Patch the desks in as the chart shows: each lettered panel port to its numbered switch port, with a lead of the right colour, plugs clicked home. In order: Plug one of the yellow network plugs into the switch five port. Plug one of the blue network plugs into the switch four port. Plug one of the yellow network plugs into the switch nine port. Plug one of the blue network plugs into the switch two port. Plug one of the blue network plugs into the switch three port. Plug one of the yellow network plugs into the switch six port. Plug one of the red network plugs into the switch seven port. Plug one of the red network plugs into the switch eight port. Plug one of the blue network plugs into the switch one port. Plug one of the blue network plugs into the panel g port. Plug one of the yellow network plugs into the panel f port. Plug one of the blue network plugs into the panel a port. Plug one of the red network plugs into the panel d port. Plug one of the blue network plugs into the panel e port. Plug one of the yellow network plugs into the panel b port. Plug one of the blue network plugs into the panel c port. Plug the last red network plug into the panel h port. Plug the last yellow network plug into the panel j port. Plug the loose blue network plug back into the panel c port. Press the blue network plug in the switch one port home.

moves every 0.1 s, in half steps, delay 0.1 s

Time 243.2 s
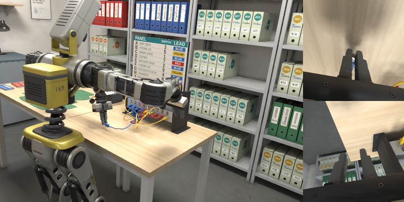C518 R538622567528586541420498560026e503569475 L436659614519596482576497565007e365579653

R407474578507476505500 L488462532530516454500
R405474579507476507500 L486468534533516445500
R403474579505476507500 L484470534533514443500
R403474581505476507500 L484470534535514443500
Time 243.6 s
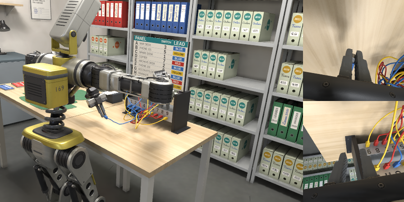C518 R519617583517585549411492546026e510569484 L433650620547588497575462553007e349576655

R403474579505476507500 L484468534535514443500
R404480573505476507500e533494586 L486466532533512445500
R404486569505474507500e527488587 L484466530534510447500
R405494563505472509500 L485470524528508454500
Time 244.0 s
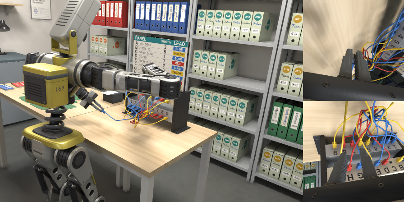C518 R498612599504585553405486529026e519568502 L430643627578561510556424533007e324585648

R406502554503472510500 L486478520524506465500
R415508543503474510500 L492488513515504478500
R425510532503478508500
R433514525503480508500
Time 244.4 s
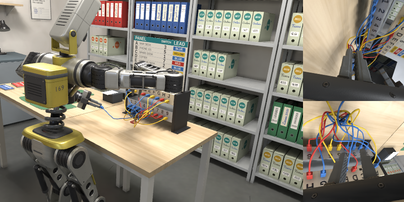C518 R478612611488583555403480509026e523568519 L427638631592537514535408516007e310593638

R436518522503480508500
R436522520503478508500e500504546
R436522518501478508500e496506549
R435524514501478508500
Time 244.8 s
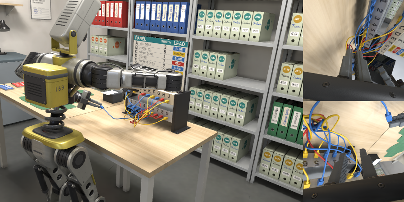C518 R464616616475581553404474494026e523569530 L427638631592536514534407516007e310593637

R435528510501478508500
R437530508501478508500
R439530510501478508500
R439532508499478508500
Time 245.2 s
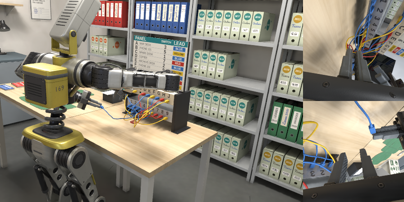C518 R450621619462579548407469478026e521573540 L427638631592536514534407516007e310593637

R439532508499480508500
R444528507499482508500
R454522506501484506500e486514534
R470512502501490504500e491502523
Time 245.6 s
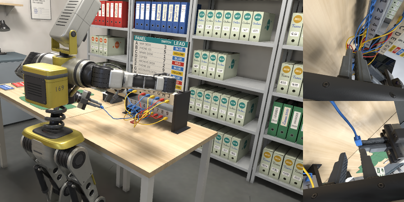C518 R438628620451577541414464465026e518579550 L427638631592536514534407516007e310593637

R488504500e495498511
hold
R502500500
hold
R495508505
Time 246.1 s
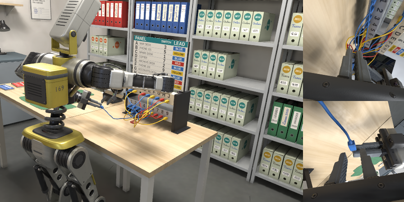C518 R434630621448576539416462461026e517579552 L427638631592536514534407516007e310593637

R489518509500498498500
R485524512
R484526514
R483526512
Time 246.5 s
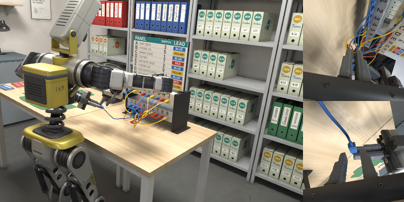C518 R432633622448576539416463460026e515581555 L427638631592536514534407516007e310593637

R485522512
R491514507
hold
hold
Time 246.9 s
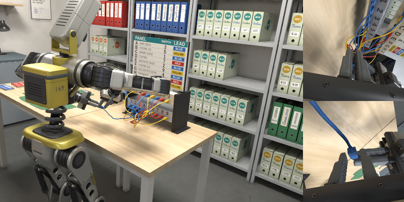C518 R429637625448576539416463461026e513584559 L427638631592536514534407516007e310593637

R500500500500498500474
hold
hold
hold
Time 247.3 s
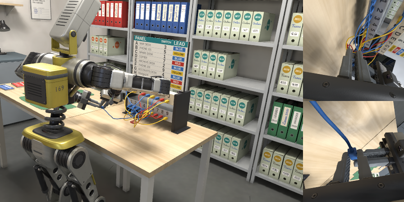C518 R429637625448576538416463460015e513584559 L427638631592536514534407516007e310593637

hold
hold
L500500500500500500513
hold
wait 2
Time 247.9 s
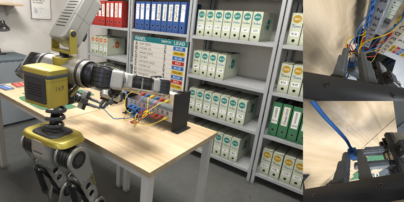C518 R429637625448576538416463460015e513584559 L427638631592536514534407516020e310593637

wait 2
L494498501
L476492501
L461488511497496504509
L453490530485488512500
R502496500 L456492550476480519500
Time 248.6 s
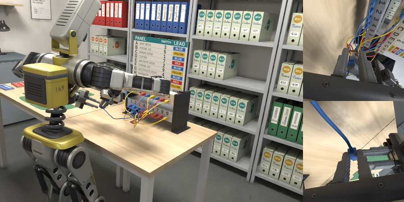C518 R429637625448576538416463460015e513584559 L422637632592537515535408517027e306590635

R506486497 L466496563471474524500
R509478493 L472500566467472526500
R511476493502502500500 L472502566465470529500
R518468498502506498500 L470500564461470527500e514444518
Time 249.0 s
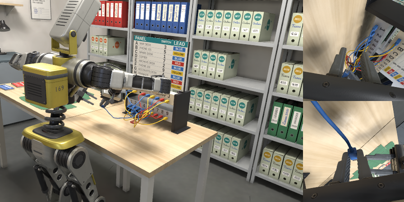C518 R430635624448576538416463460015e514582558 L415636644581555521544420541029e303578637

R522460501501510496500e505486491 L472498562459472523500e518442518
R525458505501514496500e508476487 L474496566458470521500e522448513
R538466515501528492500e507472491 L474496566458470519500e520468512
R554476531502544486500e502476502 L472494564456470518500e513488510
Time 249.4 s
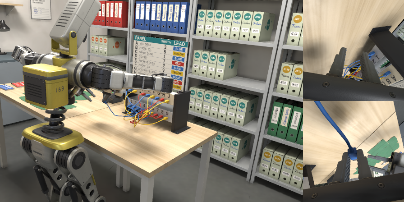C518 R434627624452577543413465465015e516579555 L408636658565574518544444571029e307567640

R566482540502554482500e496486513 L474494562456472516500
R579482546501566478500e491484525 L478494551459476511500
R591480553499576474500e478478547 L485494540469480508500
R597478552495582474500e467474561 L491498523480488505500
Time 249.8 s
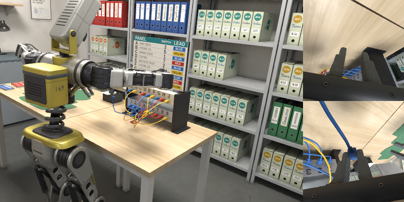C518 R448623632482581556403477501015e515574557 L403634671554584505532474591029e310565642

R595478548493580475500e464472563
R582484544491564479500
R566494540492544485500
R551502536495526493500
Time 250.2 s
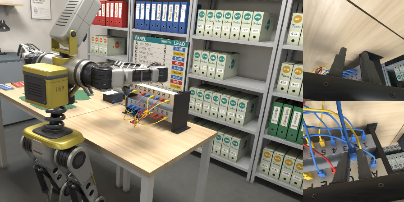C518 R467618642527582550415495553015e509569569 L402634674552585500528483595029e312565643

R541506533498514496500
R532508530498506498500
R526508529500502498500
R514506518
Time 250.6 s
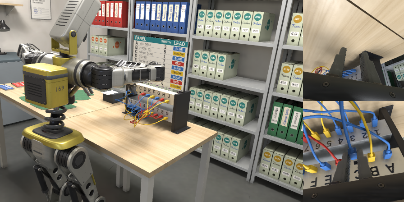C518 R477619649536583543423500564015e506570573 L402634674552585500528483594029e312565643

hold
R500500500
hold
hold
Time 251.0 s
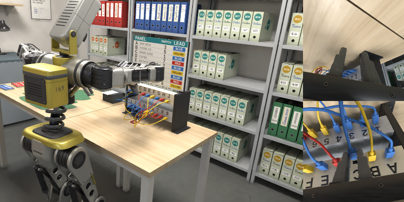C518 R479620652537582544423500564015e505570573 L402634674552585500528483594029e312565643

R507498505
R511498511
R514498514
R512500515
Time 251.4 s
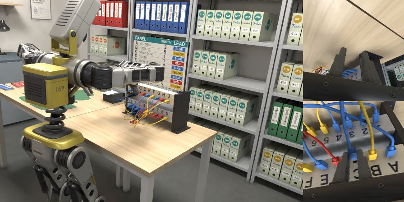C518 R480620653537582544423500564015e505570573 L402634674552585500528483594029e312565643

R512500515e498494502
R512500515
R516500518
R517500520
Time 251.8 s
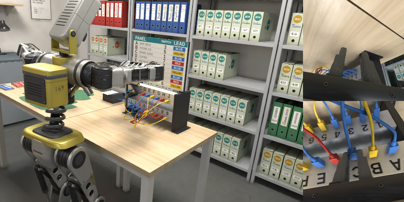C518 R482619655536583543423500564015e505569574 L402634674552585500528483594029e312565643

L500500502
hold
R504500503
R498500498
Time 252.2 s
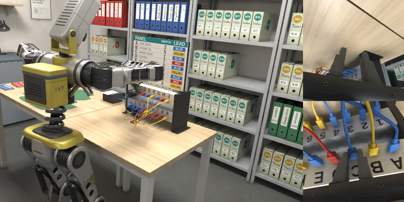C518 R483619657536583543423500564015e504570574 L402634673552585500528483594029e312565643

R498500496
R498500496502500500500
hold
hold
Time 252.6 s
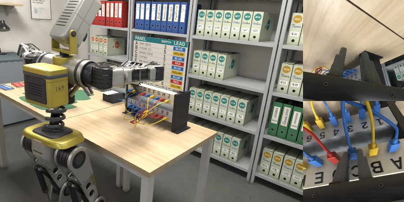C518 R483620657537582544423500564015e505570574 L402634674552585500528483594029e312565643

R498500498498500500511
hold
hold
hold
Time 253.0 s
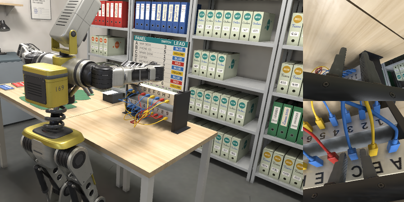C518 R483620656537582544423500564026e505570574 L402634674552585500528483594029e312565643

R495490495
R490474487
R491458477502500500503
R495450462
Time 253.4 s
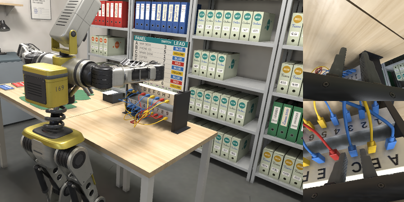C518 R482616655537582544423500564026e505569573 L402634674552585500528483594029e312565643

R517454441e531470456
R546464419
R571478406
R583488405
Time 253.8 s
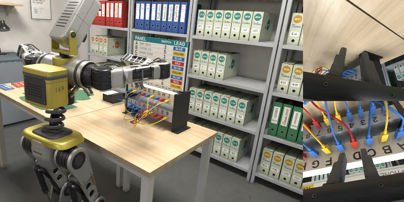C518 R487607641537582545423500564029e512564564 L402634674552585500528483594029e311565643

R587498408e543502380
R591502408e532504373
R591502408e520506370
R587506406
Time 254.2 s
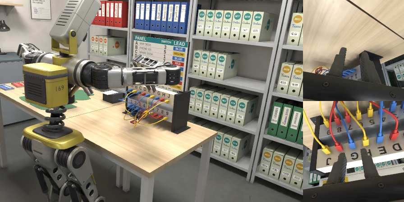C518 R506606621537582545423500564029e522564538 L402634674552585500528483594029e312565643

R583510405498502500500
R580514403496502501500
R576520402496500502500
R570528398496500502500
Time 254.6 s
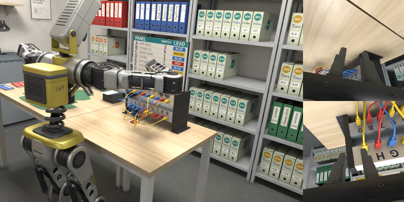C518 R524609601536583543423500564029e521567510 L402634674552585500528483594029e312565643

R563534395496500502500
R557542394494500503500
R553544394495500505500e446506412
R550544399495502505500e448506426
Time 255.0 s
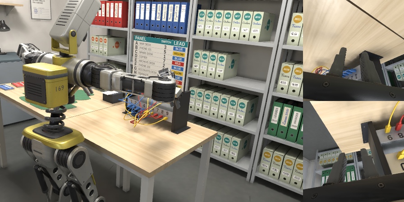C518 R537617578534585541423500564029e512569486 L402634674552585500528483594029e312565643

R541538414e456504443
R528528438496500502500e469498464
R517516461e484498482
Re495500493
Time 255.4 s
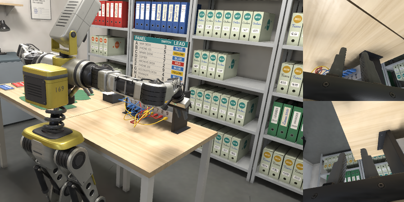C518 R544624562532587539423500564029e502569474 L402634674552585500528483594029e311565643

R502502498
hold
hold
L510504497488492504497
L522510495474482505500
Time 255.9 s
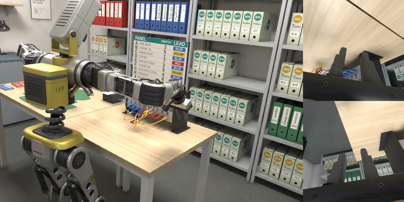C518 R545624561532587538423500564029e501569473 L402634674552585500528483594029e311565643

L537516491457468508500
L551520487442458507500
L560520484434452502500
L566520483429450497500e562530524
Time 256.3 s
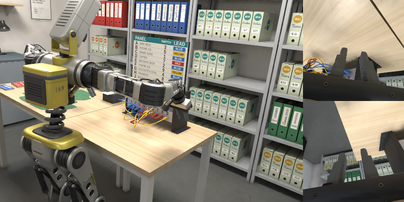C518 R545624561532587538423500564029e502569473 L409637672549586486507513599026e321566649

L569518485428450491500e550540516
L571516489429450483500e537562507
L571514491432448476500e520590495
L572512493434448470500e508610481
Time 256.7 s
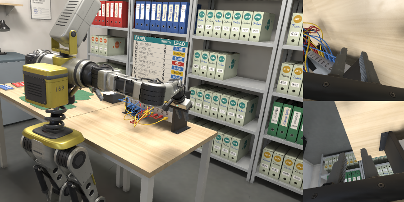C518 R545624561532587538423500564029e502569473 L424641669564568464476561576026e333575652

L572510495437448464500e504622467
L572510499442448457500e506630453
L569508503448450454500e514634436
L565510506456454455500e528632422
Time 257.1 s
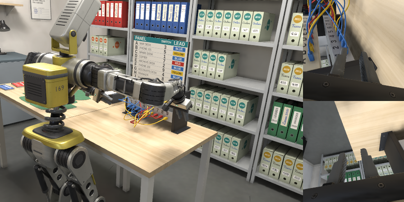C518 R545624561532587538423500564029e502569473 L439643667589532469477593528026e335600646

L560512509469464464500e545604430
L556516509483476476500e558572446
L550514510495488489500e560542466
L541514505499496496500e552522481
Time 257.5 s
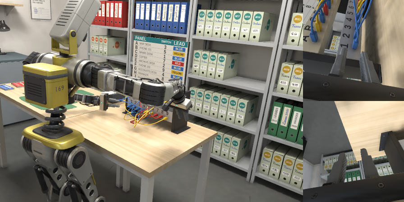C518 R545624561532587538423500564029e502569473 L452646669599502489498600500026e344622633

L525506503e531508492
hold
hold
L500500500
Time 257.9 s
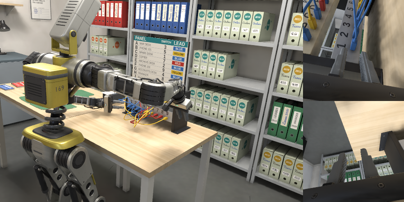C518 R545624561532587538423500564029e502569473 L458648670600500491500600500026e352625630

L502502500
L512500498
L524500497e525506491
L532500498e535508487
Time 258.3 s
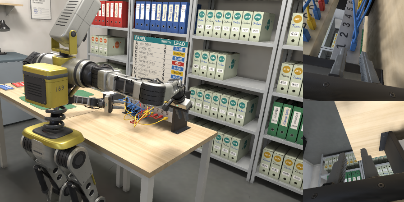C518 R545624561532587538423500564029e502569473 L460648670600500491500600500026e352625630

L534500498e537506487
L532498498
L528500496
L518500498
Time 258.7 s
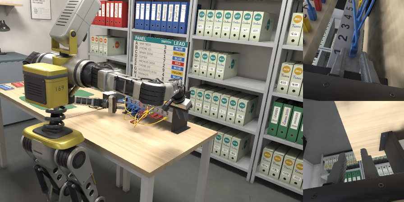C518 R545624561532587538423500564029e502569473 L467648669600500491500600500026e360626628

hold
hold
L500500500500500500474
hold
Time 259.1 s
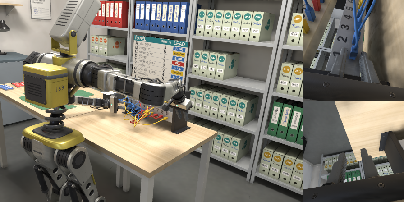C518 R545624561532587538423500564029e502569473 L468648669600500491500600500026e362625628

hold
hold
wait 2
L503500506500506500500
L505500509500514500500
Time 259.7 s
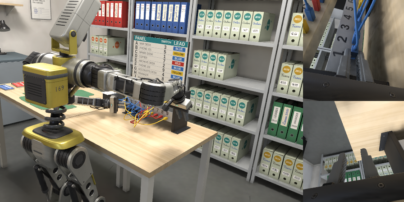C518 R545624561532587538423500564029e502569473 L468648669600500490500600500012e362625628

L508500513
L510500515
L510500513
hold
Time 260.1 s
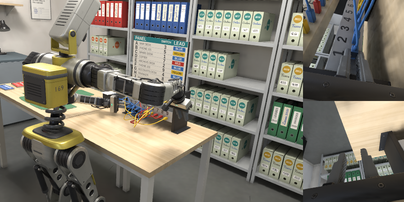C518 R545624561532587538423500564029e502569473 L468648669598500483500600500012e367622631

L505500507
L502500504
L500500502
R500500500
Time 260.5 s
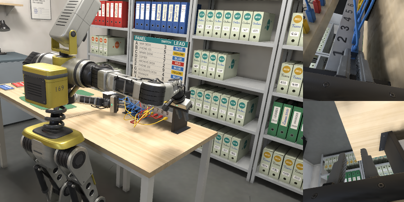C518 R545624561532587538423500564029e502569473 L468648669599500484500600500012e366623630

hold
hold
L500500502500500500514
hold
hold
